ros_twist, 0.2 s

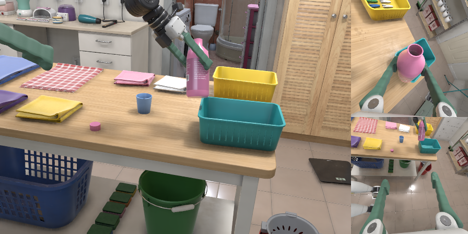R 403 -20 1161, 17 75 -64, 95 4 30, 124. L 594 570 1029, 64 27 -72, 70 -60 39, 61. Camera 733 -413 1302, -18 89 -41, 97 22 5

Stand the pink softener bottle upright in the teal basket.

right_twist: {linear: {x: 0.000, y: 0.001, z: 0.000}, angular: {x: 0.00, y: 0.00, z: 0.00}}
right_gripper: {position: 0.124}
left_twist: {linear: {x: 0.121, y: -0.011, z: 0.039}, angular: {x: 0.40, y: -0.01, z: -0.60}}
left_gripper: {position: 0.052}
